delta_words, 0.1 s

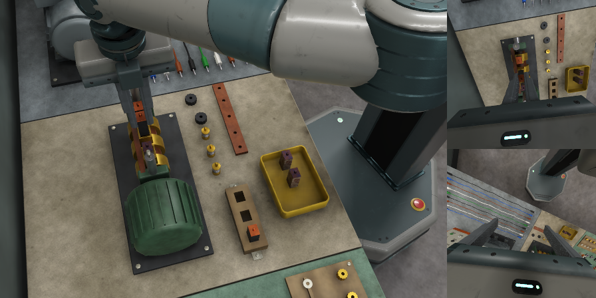R 59 364 835, 0 100 0, 52 0 -85, 128. L -128 595 436, 1 100 0, 96 0 27, 15. Camera 763, 1 85 53, 100 -2 0

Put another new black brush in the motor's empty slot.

R right 0 tipaway 0 L down 16 tipaway 0 close 15
